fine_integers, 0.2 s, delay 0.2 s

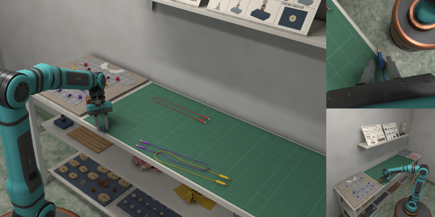R 485 151 15, -10 -38 -92, -97 26 0, 30. Base. Camera -240 -1155 1054, 54 65 -53, 78 -62 4
48480,15076,1492,17038,-22255,3504,2964,0,0,0

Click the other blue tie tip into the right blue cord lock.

48455,15099,1390,17047,-22248,3486,0,5,-15,2
